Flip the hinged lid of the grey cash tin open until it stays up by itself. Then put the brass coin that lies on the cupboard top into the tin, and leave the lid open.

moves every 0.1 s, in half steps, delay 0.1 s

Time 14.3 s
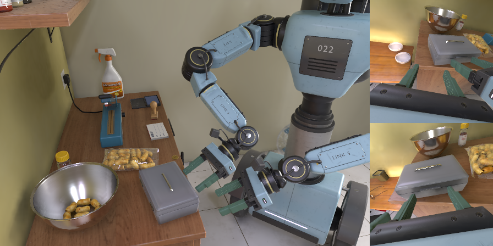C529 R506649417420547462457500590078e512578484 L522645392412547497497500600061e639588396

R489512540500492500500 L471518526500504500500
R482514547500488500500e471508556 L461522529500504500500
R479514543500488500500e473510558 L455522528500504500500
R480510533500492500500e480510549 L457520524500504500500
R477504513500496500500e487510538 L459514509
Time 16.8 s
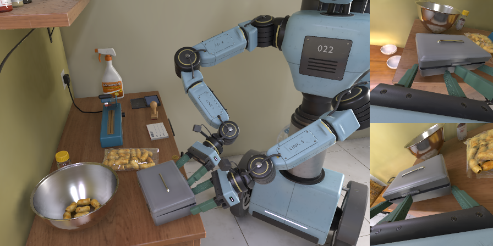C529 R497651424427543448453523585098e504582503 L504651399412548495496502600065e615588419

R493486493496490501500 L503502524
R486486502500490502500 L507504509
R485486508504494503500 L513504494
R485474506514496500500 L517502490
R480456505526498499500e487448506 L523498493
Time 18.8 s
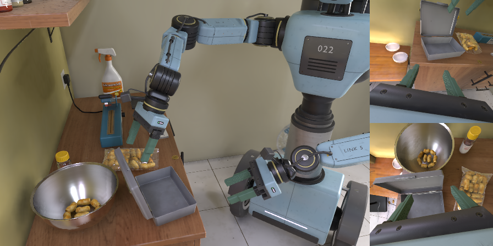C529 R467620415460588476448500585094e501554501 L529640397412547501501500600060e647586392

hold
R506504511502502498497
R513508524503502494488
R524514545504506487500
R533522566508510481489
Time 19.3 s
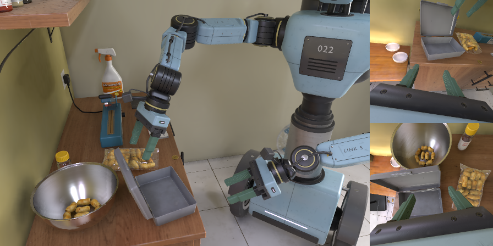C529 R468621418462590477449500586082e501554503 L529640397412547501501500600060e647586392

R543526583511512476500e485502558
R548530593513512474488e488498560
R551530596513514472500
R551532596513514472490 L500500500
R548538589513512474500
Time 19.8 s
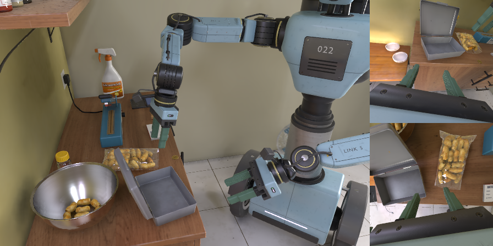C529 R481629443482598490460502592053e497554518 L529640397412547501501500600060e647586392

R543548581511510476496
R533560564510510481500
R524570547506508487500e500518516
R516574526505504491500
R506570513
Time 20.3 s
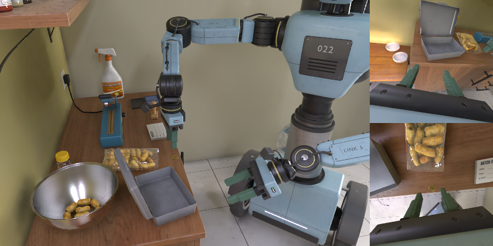C529 R491644460499600499468500595046e496559530 L529640397412548501501500600060e647586392

R501556504
R500534502
R500516500
hold
hold
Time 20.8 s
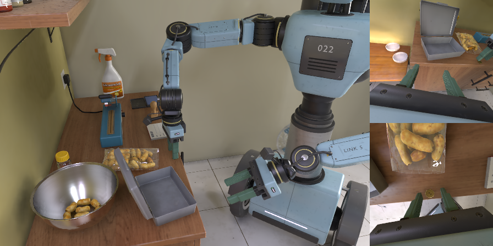C529 R491655461500600500469500595046e497564528 L529640397412547501501500600060e646586392

hold
R502500500
R504504497
R505508495
R505510495
R506510497
R504512499
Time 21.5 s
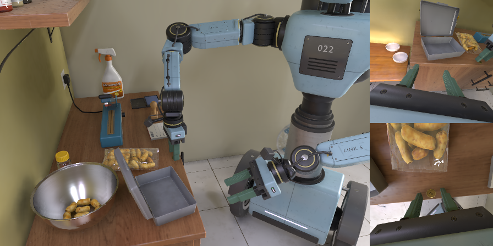C529 R492656461500600500468500595046e497565526 L529640397412547501501500600060e646586392

R502512500
R500510498
R500510498
R500500500
hold
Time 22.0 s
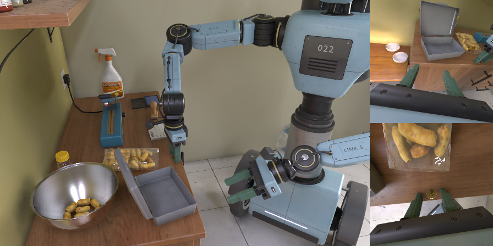C529 R493658460500600500469500595045e497566526 L529640397412547501501500600060e646586392

hold
hold
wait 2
R500500500500500500473
hold
hold
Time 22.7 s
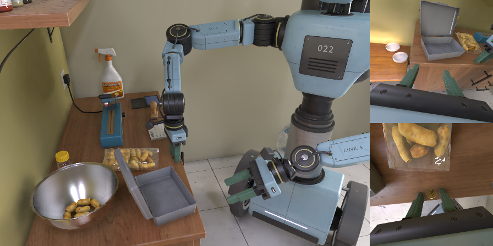C529 R493658460500600500468500595033e497566526 L529640397412547501501500600060e646586392

hold
R500498500
R500492500
R500482500500500500493
R500464498
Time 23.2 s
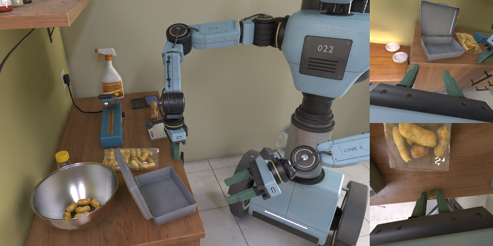C529 R493657461500600500468500595023e497565526 L529640397412547501501500600060e646586392

R500456500500500500504
R500470500
R500490500
hold
hold
hold
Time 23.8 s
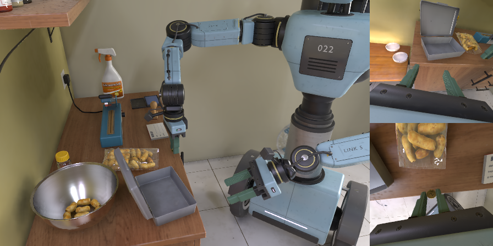C529 R493650460500600500468500595023e497563528 L529640397412547501501500600060e646586392

hold
R500490500
R500478498
R498458486498498502500
R494446471499498504500
R491454445499498504500
R485472419499496504500e503488427
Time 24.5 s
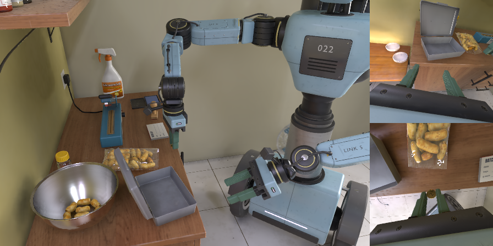C529 R492642457498600499468500595023e496560528 L529640397412547501501500600060e646586392

R484488405499496506500e508492410
R483496401497498506500e516500405
R483498401497498506500
R483500403
R486510409499498504500
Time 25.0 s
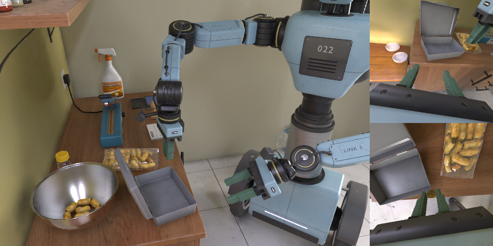C529 R488638433494600498465500594023e500560505 L529640397412547501501500600060e646586392

R485526419497496506500
R489546445
R494562471
R497564490
R498558498
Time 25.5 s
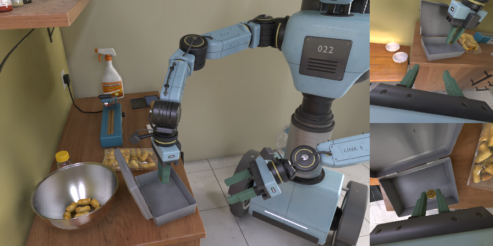C529 R485645415491600497463500593023e509568485 L529640397412548501501500600060e646586392

R498542500
R498526500
R500510500
hold
hold
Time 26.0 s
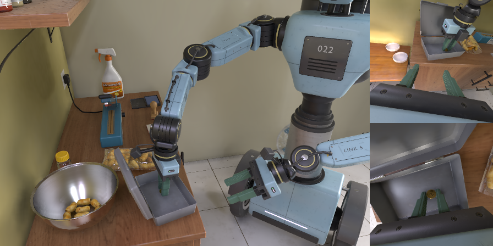C529 R485657415491599496463500593023e512575483 L529640397412547501501500600060e646586392

hold
R500500502500500500519
hold
hold
hold
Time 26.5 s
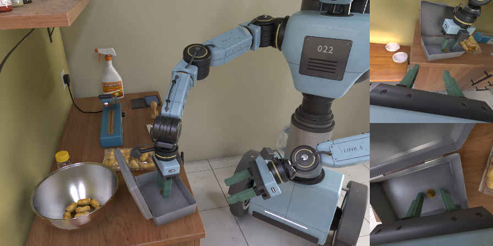C529 R485657415490599496463500593042e511575483 L529640397412547501501500600060e646586392

R500494500
R500486500e497482496
R500468498e494474501
R500446498
R502430502
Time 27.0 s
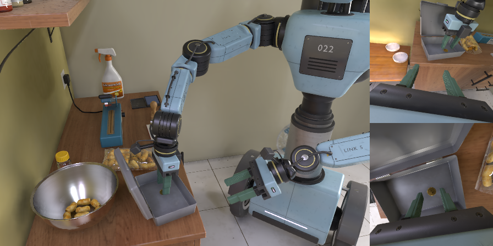C529 R485653415490599496463500593042e511571483 L529640397412547501501500600060e646586392

R507414505
R519410508
R532412512e482444531 Le500502500
R540422515e485448526
R541434517e489456524
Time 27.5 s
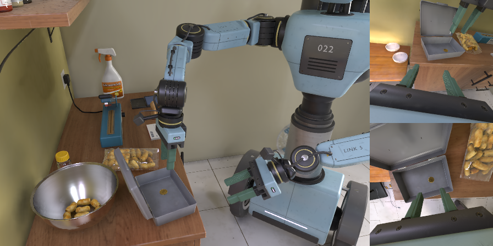C529 R490629417490599496463500593042e505559491 L529640397412547501501500600060e646586392

R534452514e492472519
R523470509
R513484504
hold
hold
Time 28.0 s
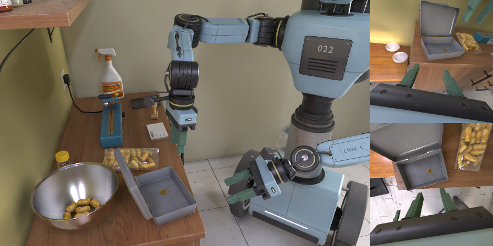C529 R496619419490599496463500593042e504551495 L529640397412547501501500600060e647586392

hold
hold
hold
hold
hold
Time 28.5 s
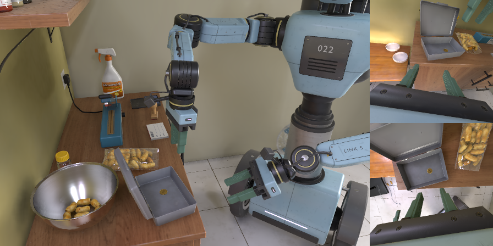C529 R496619419490599496463500593042e504551495 L529640397412547501501500600060e647586392

hold
hold
hold
hold
hold
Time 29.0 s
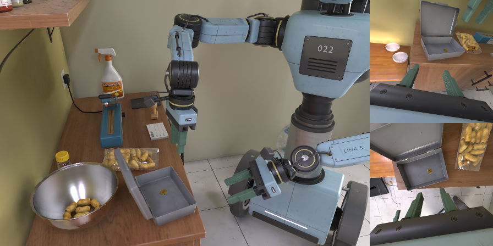C529 R496619419490599496463500593042e504551495 L529640397412547501501500600060e647586392

done
